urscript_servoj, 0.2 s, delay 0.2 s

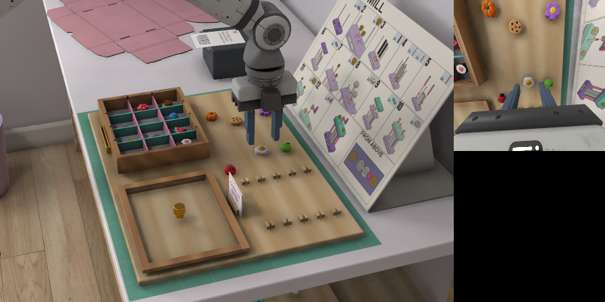R joints 0 52 75 0 53 -88, 715 1 52, -1 0 -100, 100 -4 -1, 39. Torso joints 488. Base. Camera 281 -1076 795, 26 79 -56, 95 -32 -1
servoj([-0.0016, 0.9151, 1.3138, 0.0008, 0.9197, -1.5345])
rq_move(165)
set_torso([0.488])
set_base([0.000, 0.000, 0.0000])

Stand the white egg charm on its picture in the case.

servoj([-0.0019, 0.9484, 1.3161, 0.0009, 0.8847, -1.5343])
